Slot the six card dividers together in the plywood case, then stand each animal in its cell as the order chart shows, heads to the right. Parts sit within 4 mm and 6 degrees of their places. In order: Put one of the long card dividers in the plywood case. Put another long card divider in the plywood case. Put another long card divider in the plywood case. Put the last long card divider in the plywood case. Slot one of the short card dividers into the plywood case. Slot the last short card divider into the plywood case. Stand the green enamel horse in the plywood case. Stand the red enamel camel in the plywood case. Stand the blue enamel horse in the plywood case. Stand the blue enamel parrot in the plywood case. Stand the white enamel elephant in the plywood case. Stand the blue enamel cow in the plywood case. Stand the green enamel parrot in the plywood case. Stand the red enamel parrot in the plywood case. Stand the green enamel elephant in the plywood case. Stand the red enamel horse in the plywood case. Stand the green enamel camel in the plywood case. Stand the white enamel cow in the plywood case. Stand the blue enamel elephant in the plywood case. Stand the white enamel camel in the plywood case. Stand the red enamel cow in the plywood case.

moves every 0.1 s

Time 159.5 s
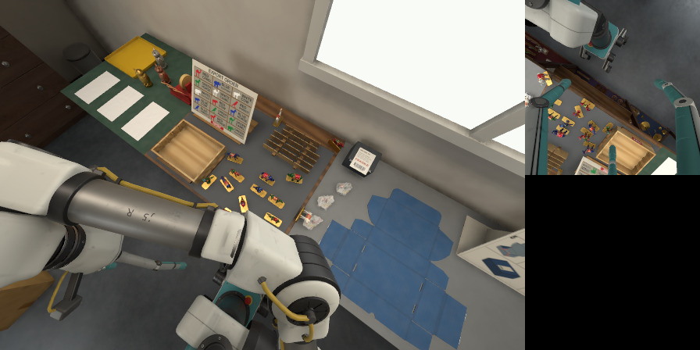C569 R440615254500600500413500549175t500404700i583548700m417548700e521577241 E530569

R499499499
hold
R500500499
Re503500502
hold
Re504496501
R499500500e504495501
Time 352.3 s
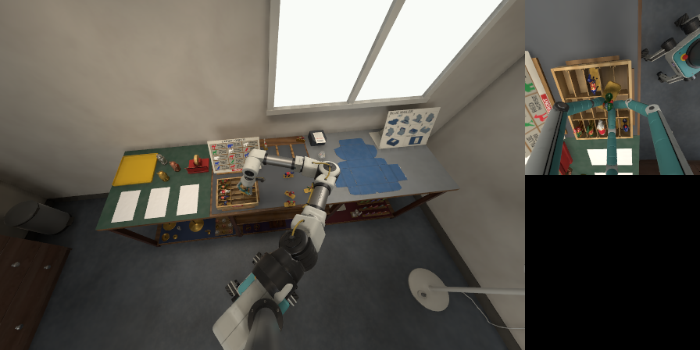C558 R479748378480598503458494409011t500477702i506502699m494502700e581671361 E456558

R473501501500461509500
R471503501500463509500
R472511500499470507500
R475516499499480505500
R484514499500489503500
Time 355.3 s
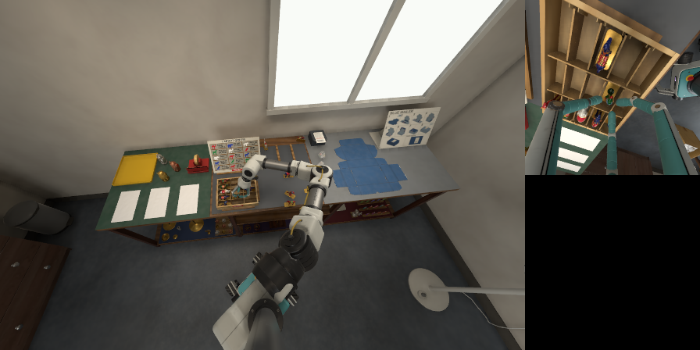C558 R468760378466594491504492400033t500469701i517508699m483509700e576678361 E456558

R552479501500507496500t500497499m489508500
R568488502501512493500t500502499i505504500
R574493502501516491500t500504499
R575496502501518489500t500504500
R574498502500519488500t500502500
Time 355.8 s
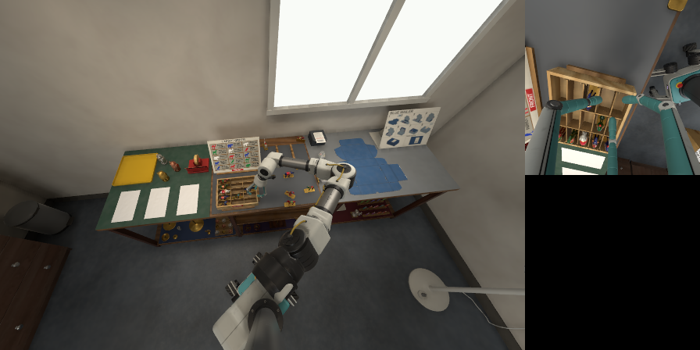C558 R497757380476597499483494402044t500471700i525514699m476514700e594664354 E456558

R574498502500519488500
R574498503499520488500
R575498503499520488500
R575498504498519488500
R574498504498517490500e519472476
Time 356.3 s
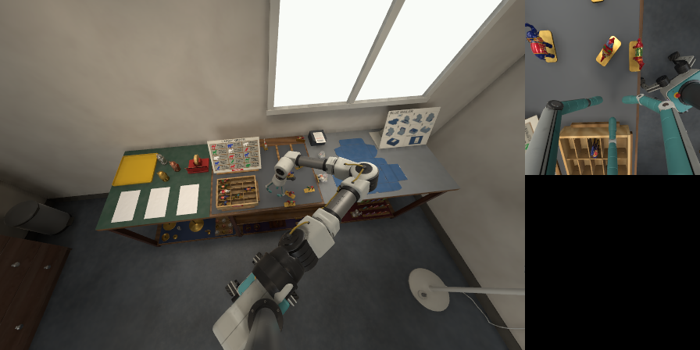C558 R531757382493600502455499411044t500471700i525514699m476514700e606648343 E456558

R570498504497514491500e517475477
R559498503498510494500
R546499502
R527499501
R512499500500501499500
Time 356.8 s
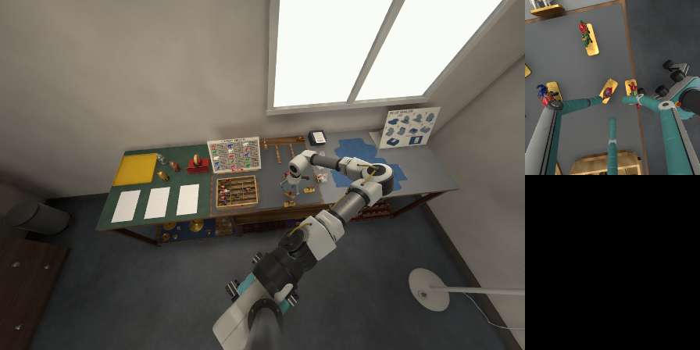C558 R552757384500600500445500417044t500471700i525514699m476514700e611638335 E456558

hold
hold
hold
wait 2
R498499498
hold
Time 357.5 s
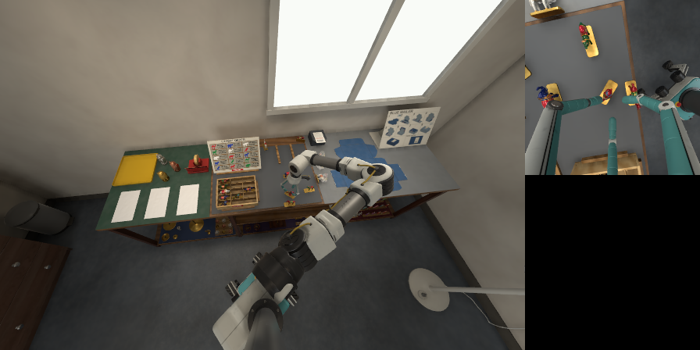C558 R552757384501600500444500417044t500471700i525514699m476514700e611638335 E456558

hold
hold
Rt500492500i495497501m506497500
Ri495498501
Rt500492500i495497501m505497500
Rt500492500i494497500m506496500
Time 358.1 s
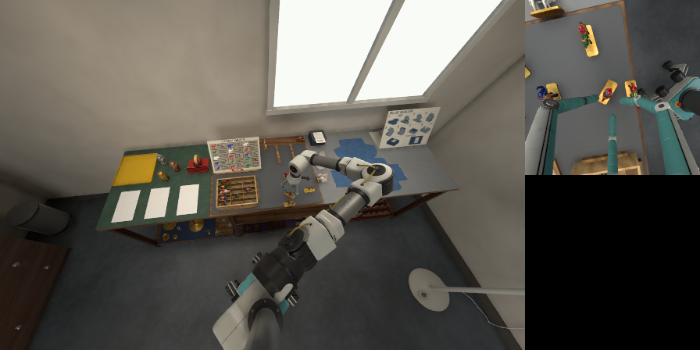C558 R552757384501600500444500417042t500463700i520511700m481511700e611638335 E456558

Rt500492500i493496500m506496500
Ri493496499m506496500
Rm504498500
hold
hold
R500511499
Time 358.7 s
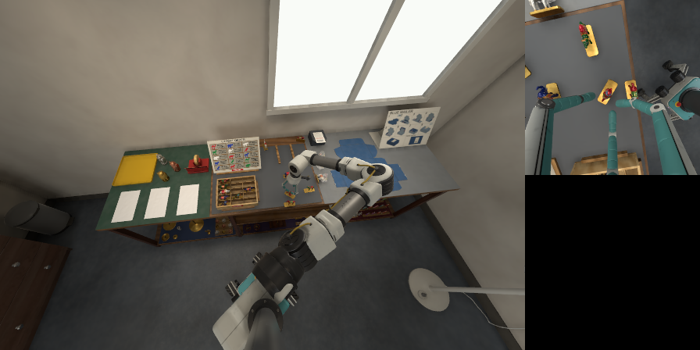C558 R552757384501600500444500417035t500456700i512507699m488507700e611638335 E456558

R500523498
R500532498
R500531499
R501524501
R503515502
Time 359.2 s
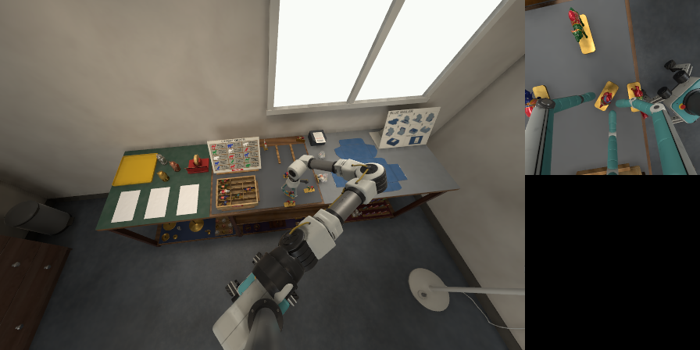C558 R553768384501600500444500417035t500456700i512507699m489507700e609643339 E456558

R502507502
hold
hold
hold
Rt500509500i495497500m505497500
Rt500503502
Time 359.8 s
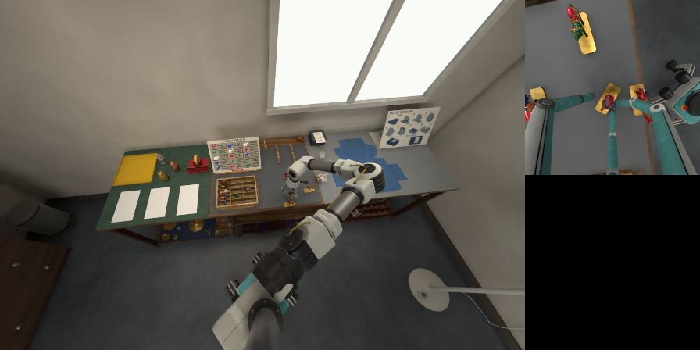C558 R553771385501600500444500417032t500457700i511506699m489506700e609644340 E456558

Rt500503502i495497500m505497500
Rt500504502i497498500
Rt500507501
Rt500508500
Rt500508500
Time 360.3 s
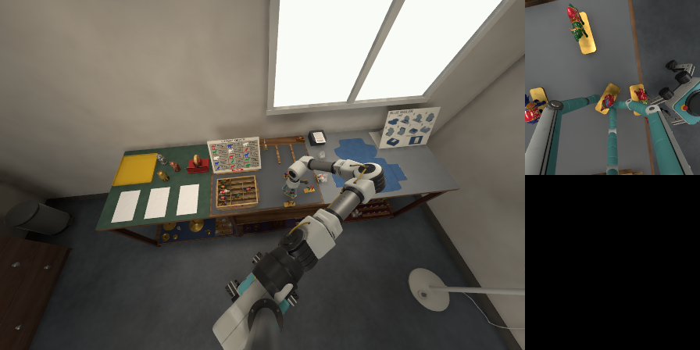C558 R553771385501600500444500417019t500467702i506503700m494504700e609644340 E456558

Rt500508500
Rt500508500
Rt500508499
Rt500510499
Rt500509498m501498499
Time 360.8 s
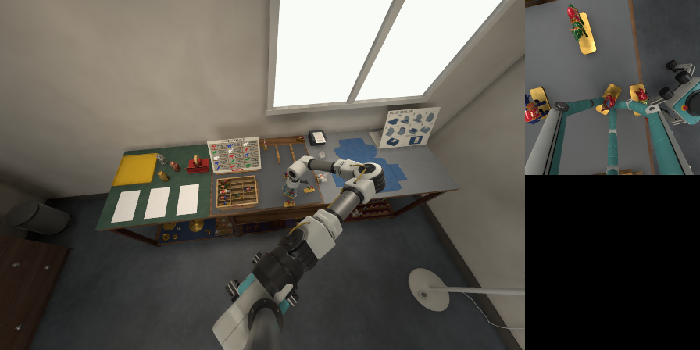C558 R553770385501600500444500417013t500477702i506504700m494505700e609644340 E456558

Ri498499499m502496498
R500497498i497497498m503494497
R500493498i496496498m504492497
R500486499i496494498m504490497
R499475499i496494498m504489498
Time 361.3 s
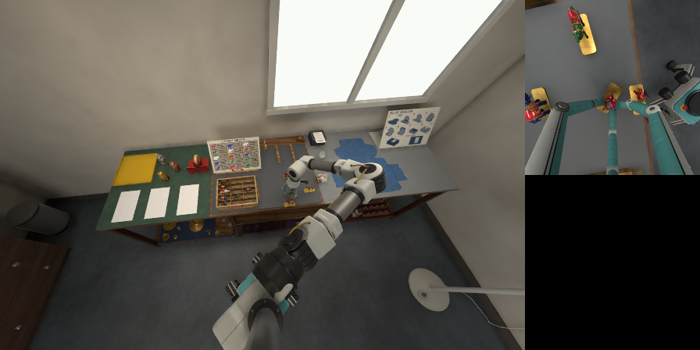C558 R553769385501600500444500417012t500478702i506504700m493504699e609643339 E456558

R499467499
R499464498
R500467498
R499477498
hold
